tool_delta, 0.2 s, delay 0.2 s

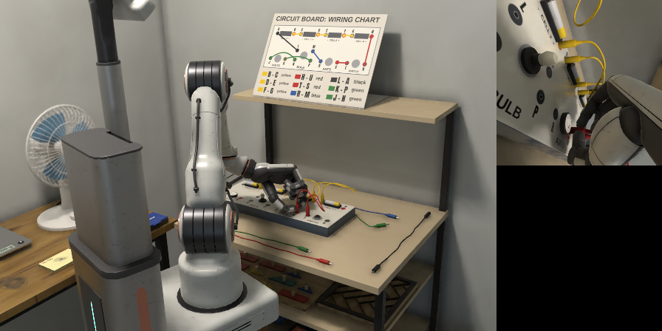R 129 721 1568, 51 70 -50, 79 -16 59, 0, tips 24 52 154, 26 81 156, 9 62 99, -14 57 90, -30 55 82. Camera 1519, -2 34 94, 100 5 0

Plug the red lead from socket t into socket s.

R495500497500500500503t501498500i500504501m500500505r500500503l500500502
